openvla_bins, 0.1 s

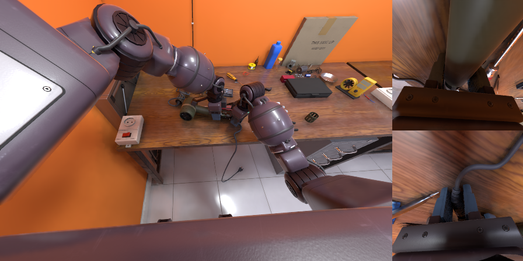R 195 -45 634, -8 56 82, -74 52 -43, 21. L 105 -81 655, 21 60 77, 23 -80 56, 39. Camera 511, 0 -57 -82

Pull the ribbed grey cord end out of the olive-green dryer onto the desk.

128 126 129 129 122 116 0 128 128 128 128 128 128 78
